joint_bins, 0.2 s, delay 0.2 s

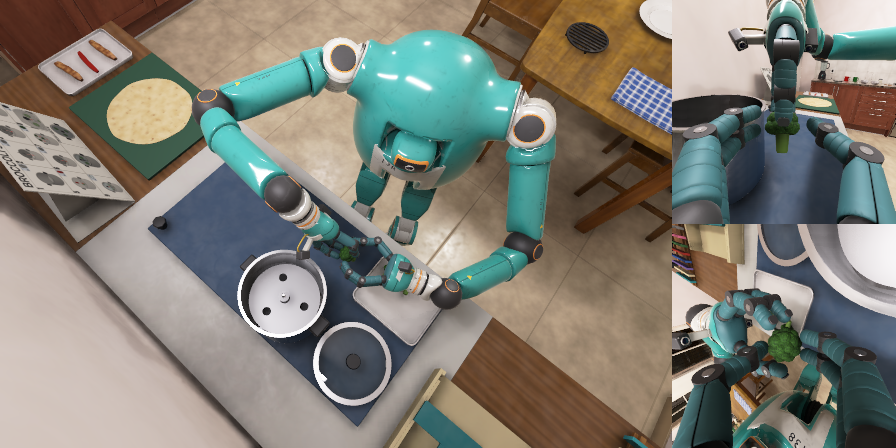R joints 81 66 -53 110 -71 66 -28, 447 -74 212, 1 60 -80, -4 -80 -60, 34, tips 0 -26 145, 12 25 146, -12 25 146. L joints 46 32 -29 98 -58 50 -157, 446 -56 208, -5 -100 4, -100 5 0, 51, tips 0 34 146, 12 -33 147, -12 -34 147. Torso joints 465. Base. Camera 731 -32 1028, -39 -10 -92, -33 94 4

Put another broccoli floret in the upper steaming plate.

131 131 130 124 133 135 127 39 128 128 128 128 128 128 128 128 128 124 136 133 131 131 132 130 103 128 128 128 128 128 128 128 128 128 128 128 128 128
